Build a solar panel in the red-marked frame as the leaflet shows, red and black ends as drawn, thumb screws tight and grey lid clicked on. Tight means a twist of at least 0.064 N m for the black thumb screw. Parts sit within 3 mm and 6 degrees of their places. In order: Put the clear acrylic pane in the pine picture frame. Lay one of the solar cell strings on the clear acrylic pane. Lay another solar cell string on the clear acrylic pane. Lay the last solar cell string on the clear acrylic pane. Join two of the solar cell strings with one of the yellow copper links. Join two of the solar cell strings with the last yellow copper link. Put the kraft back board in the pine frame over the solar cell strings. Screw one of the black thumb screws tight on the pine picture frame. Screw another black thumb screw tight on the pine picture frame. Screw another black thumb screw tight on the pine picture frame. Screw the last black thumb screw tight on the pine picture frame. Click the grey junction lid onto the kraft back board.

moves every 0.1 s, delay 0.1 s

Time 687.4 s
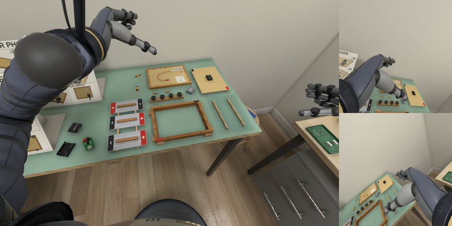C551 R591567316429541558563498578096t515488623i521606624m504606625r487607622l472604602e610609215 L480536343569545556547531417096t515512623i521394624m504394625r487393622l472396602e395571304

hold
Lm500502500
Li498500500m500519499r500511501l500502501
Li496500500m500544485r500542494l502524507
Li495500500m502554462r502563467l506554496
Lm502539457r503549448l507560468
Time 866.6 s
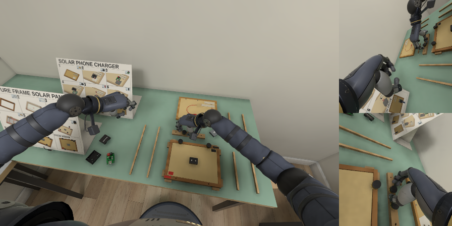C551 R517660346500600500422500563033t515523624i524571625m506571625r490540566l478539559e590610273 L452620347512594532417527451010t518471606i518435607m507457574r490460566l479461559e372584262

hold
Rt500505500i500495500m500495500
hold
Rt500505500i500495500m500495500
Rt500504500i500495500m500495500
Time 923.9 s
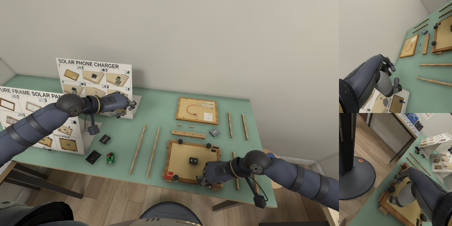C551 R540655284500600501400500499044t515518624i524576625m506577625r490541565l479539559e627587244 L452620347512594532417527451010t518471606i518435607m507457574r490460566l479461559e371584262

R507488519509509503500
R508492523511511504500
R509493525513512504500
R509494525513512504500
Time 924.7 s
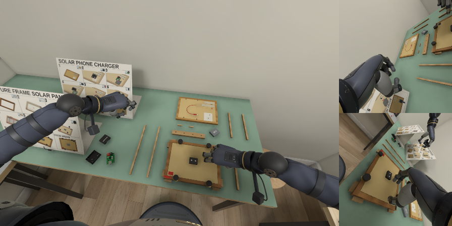C551 R546647305495595532405486528046t515516624i524577625m506578625r490540566l479539559e631582236 L452620347512594532417527451010t518471606i518435607m507457574r490460566l479461559e372584262

R510498535503516503500
R510500537499517503500
R510501537496516503500
R510502535493515502500
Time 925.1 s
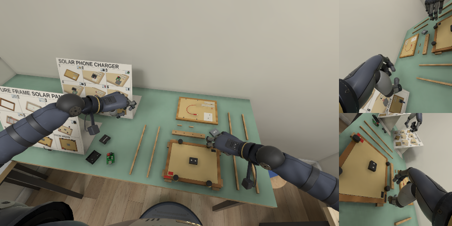C551 R550646320499593537415479548046t515516624i524577625m506578625r490540566l479539559e627589237 L452619347512594532417527451010t518471606i518435607m507457574r490460566l479461559e371584263

R509503532490514502500
R508504530488513502500
R508504529488512502500
R508504529488511503500
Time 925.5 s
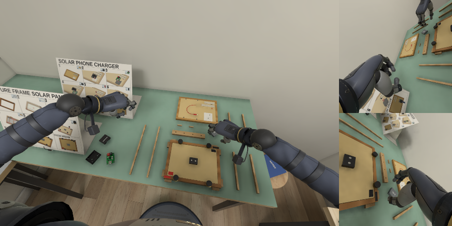C551 R555647335502598521430486570046t515516624i524577625m506578625r490540566l479539559e620597248 L452620347512594532417527451010t518471606i518435607m507457574r490460566l479461559e371584262

R509504529488511503500
R507505525489510502500
R505507519491508501500
R503509512495506501500
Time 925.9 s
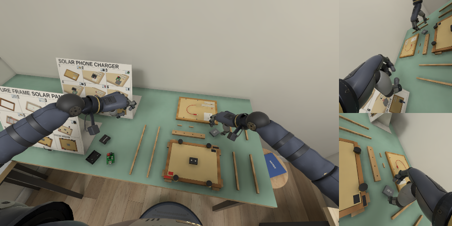C551 R558650346500600503442497581046t515516624i524577625m506578625r490540566l479539559e614599259 L452620346512594532417527451010t518471606i518435607m507457574r490460566l479461559e371584262

R502509505498503500500
R501508501
hold
hold
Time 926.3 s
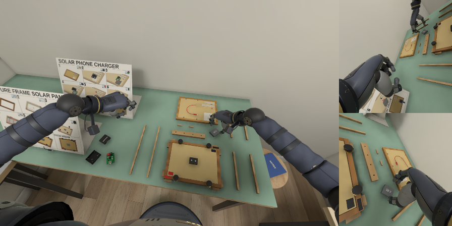C551 R559653348500600500445500584046t515516624i524577625m506578625r490540566l479539559e612600260 L452620347512594532417527451010t518471606i518435607m507457574r490460566l479461559e372584262

hold
R500508499500499500500
R500516499
R500518499500499500500
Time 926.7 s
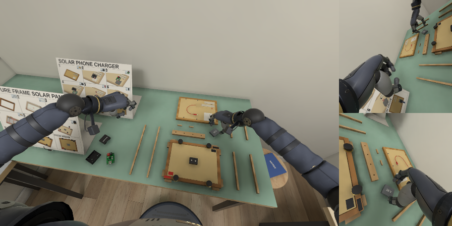C551 R559655348500600500445500583046t515516624i524577625m506578625r490540566l479539559e612601260 L452620347512594532417527451010t518471606i518435607m507457574r490460566l479461559e372584262

R500516500
R500512500e499501501
R500507500
R501503500
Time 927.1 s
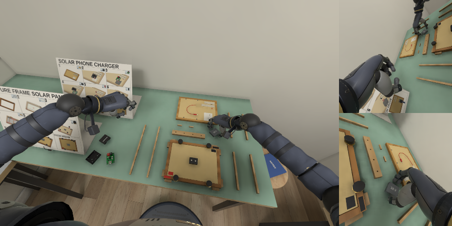C551 R558662348500600500444500583046t515516624i524577625m506578625r490540566l479539559e610602260 L452620347512594532417527451010t518471606i518435607m507457574r490460566l479461559e371584262

hold
hold
hold
Rt500506500i500496500m500496500
hold
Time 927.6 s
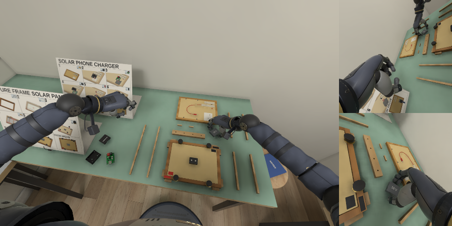C551 R558662348500600500444500583046t515516624i524577625m506578625r490540566l479539559e610602260 L452619347512594532417527451010t518471606i518435607m507457574r490460566l479461559e371584262

Rt500505500i500496500m500496500
Rt500504500i500496500m500496500
Rt500504500i500496500m500496500
Ri500496500m500496500
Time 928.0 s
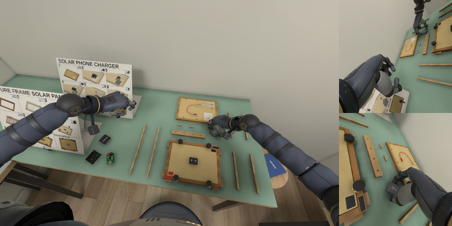C551 R558662348500600500444500583032t515524624i524571625m506571625r490540566l479539559e610602260 L452619347512594532417527451010t518471606i518435607m507457574r490460566l479461559e371584262

Rt500499500i500501500m500496500
Rt500504499i500499500m500499500
Rt501513497i499495499m500496499r500500498l500500498
Rt502521494i499491498m500493497r500500497l501500497
Rt502521494i499490497m500491496r500500497
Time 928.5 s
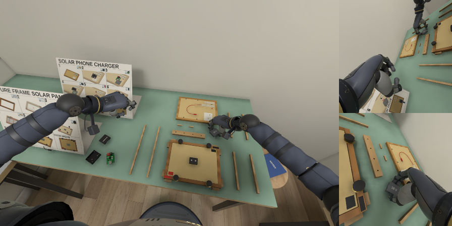C551 R558662348500600500444500583031t515525624i524570625m506570625r490540565l479539559e610602260 L452619347512594532417527451010t518471606i518435607m507457574r490460566l479461559e371584262

Ri499489497m500490496r500500497l501501497
Rr500500497
Rr500500497l500500498
Ri499490498r500500497l500500498
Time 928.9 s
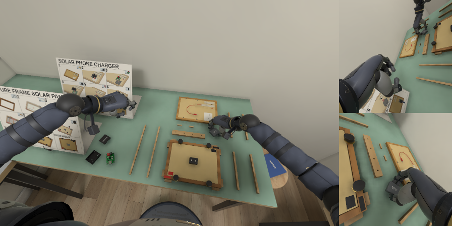C551 R559662348500600500444500583029t516526624i524570625m507570625r490540561l479540555e610602260 L452619347512594532417527451010t518471606i518435607m507457574r490460566l479461559e371584262

hold
Rr500501498l500501498
hold
hold
R500493500r499501499l500501499
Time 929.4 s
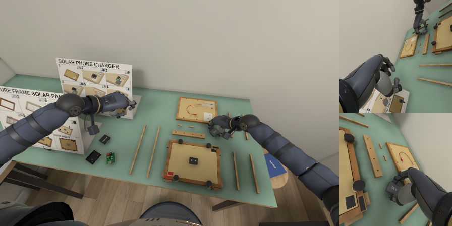C551 R558662348500600500444500583029t516526624i524570625m507570625r491541558l479541552e610602260 L452619347512594532417527451010t518471606i518435607m507457574r490460566l479461559e371584262

R499485500
R498478498500501500500
R494476493500503500500r500501499
R486480482500509500500
